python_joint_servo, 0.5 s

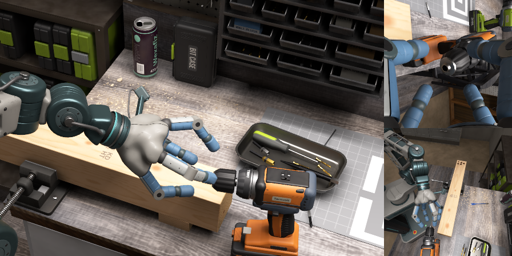R joints -10 72 -22 135 40 17 80, 197 -369 237, -29 -78 -55, -92 6 39, 71, tips 0 -45 157, 45 0 158, 0 45 158, -45 0 157. Torso joints 501. Camera -509 -4 1062, 66 -33 -68, -41 -91 3
arm.servo_j([-0.181, 1.264, -0.390, 2.361, 0.704, 0.293, 1.395])
arm.gripper.move(0.071)
arm.move_thumb(0.000, -0.045, 0.157)
arm.move_index(0.045, 0.000, 0.158)
arm.move_middle(0.000, 0.045, 0.158)
arm.move_ring(-0.045, 0.000, 0.157)
torso.move(0.501)

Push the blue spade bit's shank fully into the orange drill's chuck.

arm.servo_j([-0.179, 1.217, -0.408, 2.071, 0.610, 0.756, 0.807])
